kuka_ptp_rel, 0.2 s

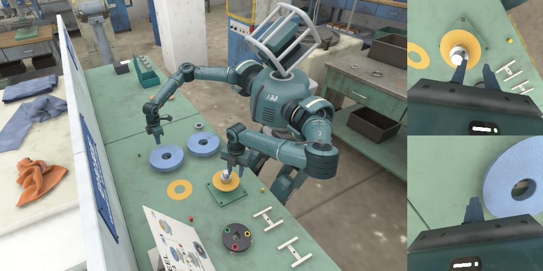R joints 95 43 -109 75 -83 75 -154, 550 -298 59, 1 -1 -100, -9 100 -1, 0. L joints 114 45 -111 127 -79 77 -68, 351 154 142, 1 0 -100, -57 82 -1, 37. Torso joints 371. Base. Camera 734 731 912, -31 -71 -63, -89 45 -6

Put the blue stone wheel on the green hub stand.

R: GRIP(0.3)
L: PTP_REL {A1 -1.84, A2 -7.32, A3 2.41, A4 -7.55, A5 1.56, A6 0.40, A7 -4.29}
L: GRIP(0.5)
